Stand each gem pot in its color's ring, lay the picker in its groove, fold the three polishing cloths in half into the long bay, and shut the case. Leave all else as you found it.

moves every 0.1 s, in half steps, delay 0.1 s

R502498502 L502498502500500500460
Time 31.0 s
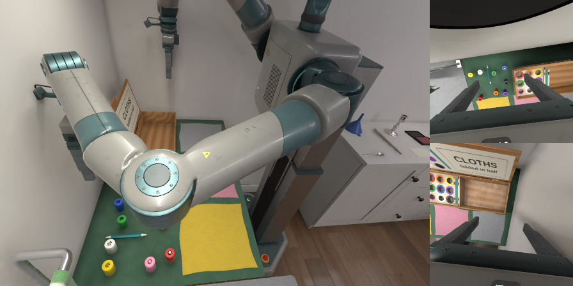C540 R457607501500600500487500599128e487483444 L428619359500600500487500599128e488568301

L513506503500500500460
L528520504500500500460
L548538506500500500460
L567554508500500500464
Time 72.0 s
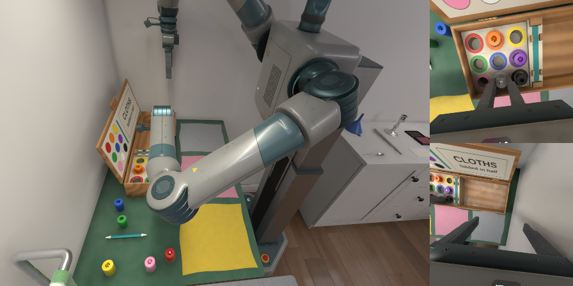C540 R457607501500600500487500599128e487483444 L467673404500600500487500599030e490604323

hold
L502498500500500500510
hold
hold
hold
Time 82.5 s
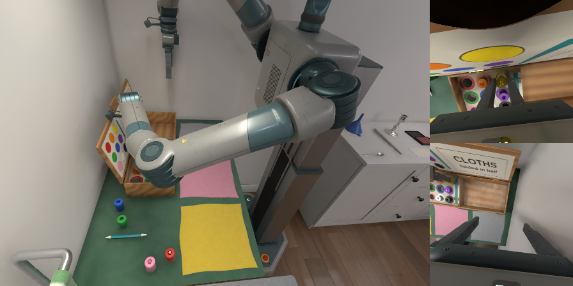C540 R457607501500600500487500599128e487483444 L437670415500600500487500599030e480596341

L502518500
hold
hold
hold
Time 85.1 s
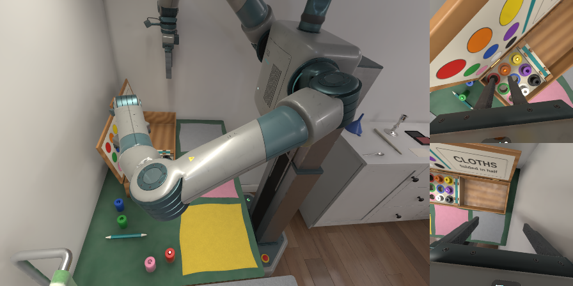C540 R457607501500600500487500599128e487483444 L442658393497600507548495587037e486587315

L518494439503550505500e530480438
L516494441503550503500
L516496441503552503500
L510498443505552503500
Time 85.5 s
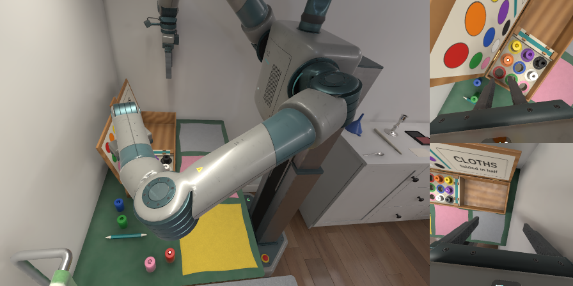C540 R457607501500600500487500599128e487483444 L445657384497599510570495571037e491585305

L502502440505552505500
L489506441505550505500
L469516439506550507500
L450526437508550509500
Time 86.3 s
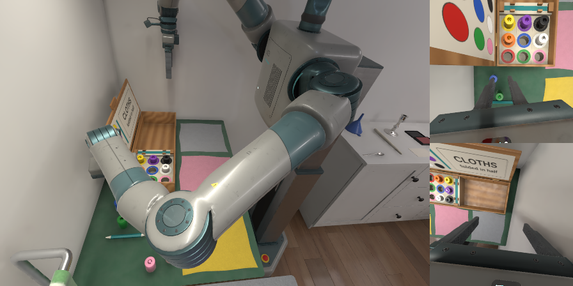C540 R457607501500600500487500599128e487483444 L437662366498598518597497525037e498584294

L473580498
L487568507501508504500e492532528
L496544509
hold
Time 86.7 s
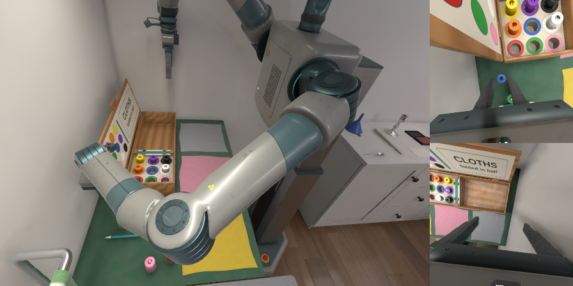C540 R457607501500600500487500599128e487483444 L431674363498598521599499514037e498589298

hold
hold
hold
hold
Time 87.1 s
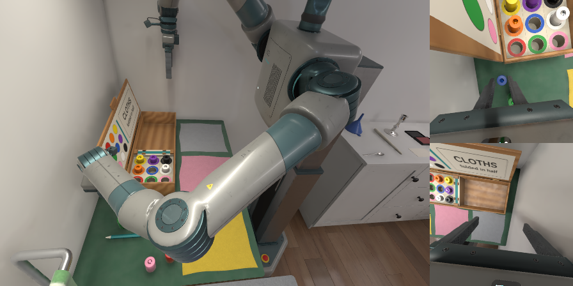C540 R457607501500600500487500599128e487483444 L430677364497598521599500513037e497590299

hold
hold
L500496502
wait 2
L505520503
L507538503
L507540503
L504526501
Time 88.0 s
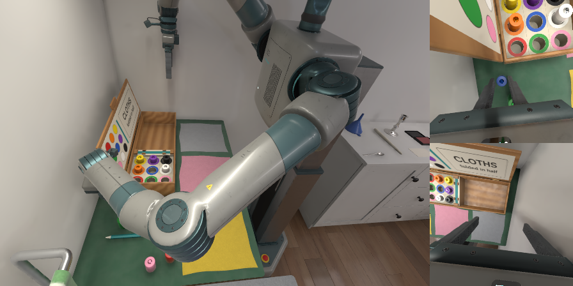C540 R457607501500600500487500599128e487483444 L431680364497598521599500513037e498591299

hold
hold
hold
hold
L502498502500500500495
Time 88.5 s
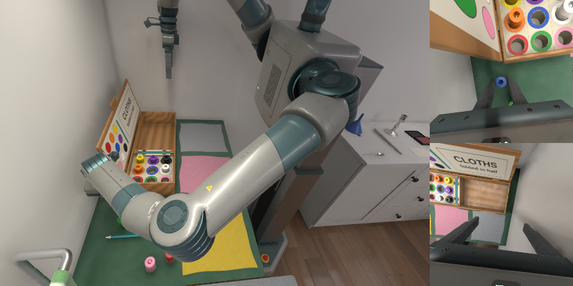C540 R457607501500600500487500599128e487483444 L431683364497598521599500513037e498593300

hold
hold
L502498502500500500495
hold
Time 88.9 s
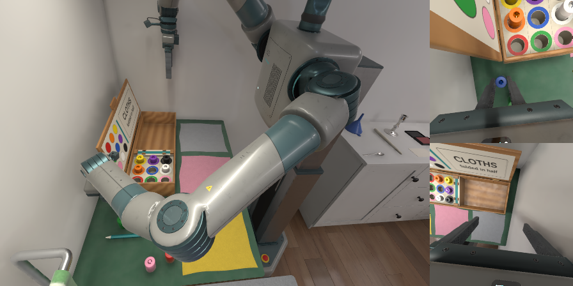C540 R457607501500600500487500599128e487483444 L431683364497598521599500513031e498593300

hold
L502498502500500500495
L502498502500500500495
L502498502500500500504
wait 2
L502474502
L502448502
L500414500
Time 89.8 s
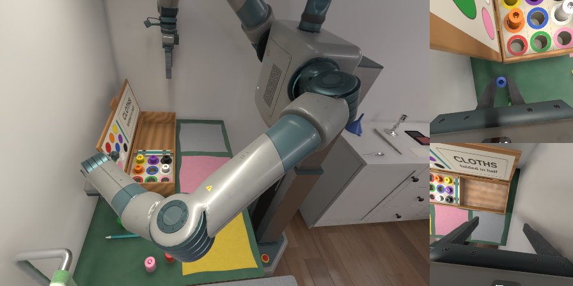C540 R457607501500600500487500599128e487483444 L431682364497598521599500513030e498593300

L504392501
L518382506e495442475
L537384512
L565406527500500498500
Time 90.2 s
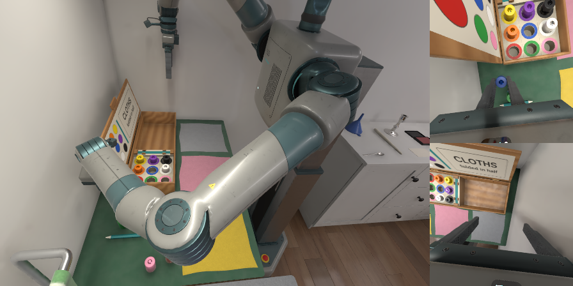C540 R457607501500600500487500599128e487483444 L432666364497598521599501513030e498587296

L586430541
L586454568
L576472590
L560486610
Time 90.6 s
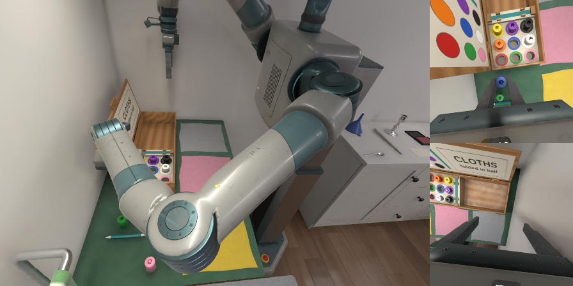C540 R457607501500600500487500599128e487483444 L443655371497598521599501513030e499581292

L546494621
L539498627e448512574
L535504625e450516580
L530526610
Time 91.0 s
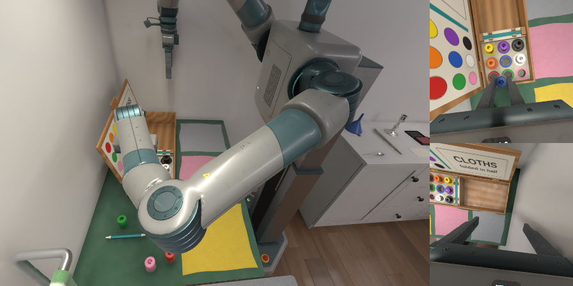C540 R457607501500600500487500599128e487483444 L450655389498598520599500513030e494583300

L525552589
L518564555
L511560530
L504540509
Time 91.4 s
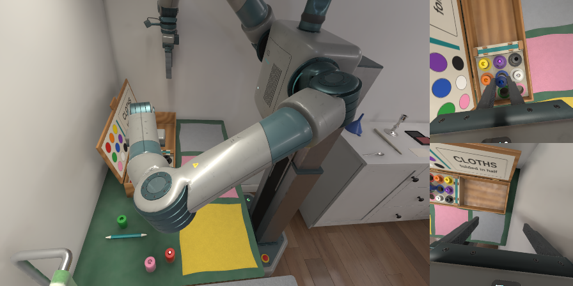C540 R457607501500600500487500599128e487483444 L453662402498598520599500513030e489588310

L503522503
hold
hold
hold
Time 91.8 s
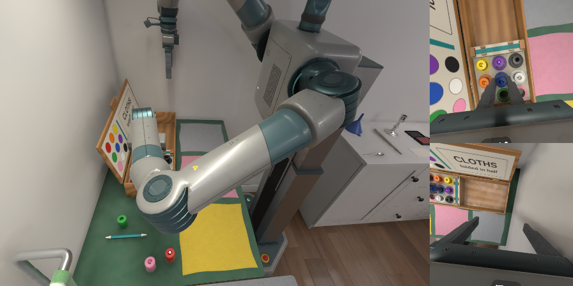C540 R457607501500600500487500599128e487483444 L453666403498598521599500513030e489591312

hold
L502508500
L502518500
L504532499
L502540500
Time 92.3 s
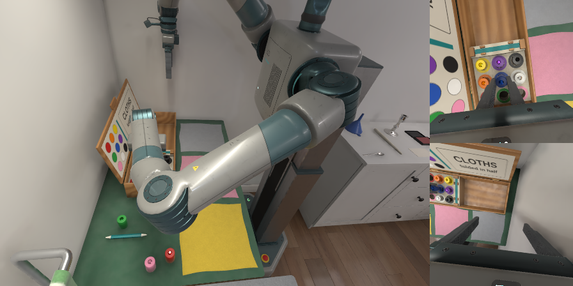C540 R457607501500600500487500599128e487483444 L453667403498598521599500513030e489592312

L502536500
L502528500
L502518500
hold
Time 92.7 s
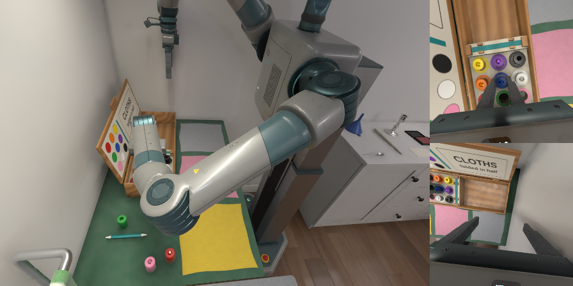C540 R457607501500600500487500599128e487483444 L453673403498598521599500513030e490595312

hold
hold
L502500500500500500510
hold
hold
